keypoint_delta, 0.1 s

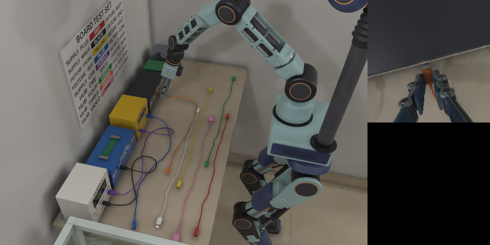R -92 1013 1293, -25 97 6, 25 0 97, 16. Base. Camera 1074, 0 68 73, 100 0 0

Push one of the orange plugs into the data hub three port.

R499500501504500515496500485 B500500500
